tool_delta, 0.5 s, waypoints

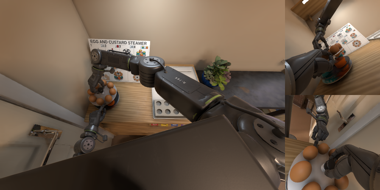R -261 495 323, 0 100 0, -62 0 -79, 29, tips 13 18 105, 20 60 105, 5 60 105, -8 33 55, -18 32 49. L -234 566 200, 15 77 62, 10 61 -79, 0, tips 28 -65 79, 25 -93 102, 4 -33 53, -8 -32 50, -19 -32 46. Base. Head -15 60. Camera 632, 0 87 50, 100 0 0

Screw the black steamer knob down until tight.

R500499499502500583482t501512497i499492498m500492498r500500499l501500499 L500501501500500500500t500500500i499505502m500500500r500500500l500500500 B500500500
